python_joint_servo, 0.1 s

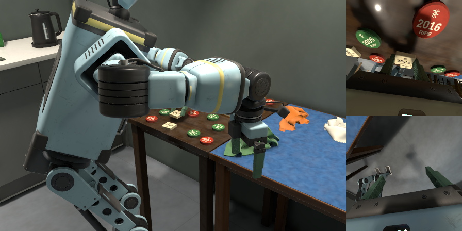R joints 62 105 -42 120 -81 80 -161, 336 -507 957, 0 0 -100, 0 -100 0, 110. L joints 81 50 -76 112 95 -86 -90, 349 181 801, -42 -26 -87, 53 -85 0, 47. Torso joints 412. Base. Camera -29 -1198 1442, 23 88 -42, 96 -27 -4
right.servo_j([1.083, 1.840, -0.726, 2.087, -1.419, 1.396, -2.808])
right.gripper.move(0.110)
left.servo_j([1.417, 0.865, -1.319, 1.949, 1.653, -1.501, -1.573])
left.gripper.move(0.047)
torso.move(0.412)
base.move(0.000, 0.000, 0.000)

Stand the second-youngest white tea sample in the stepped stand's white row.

left.servo_j([1.499, 0.830, -1.306, 1.974, 1.563, -1.541, -1.499])
left.gripper.move(0.036)
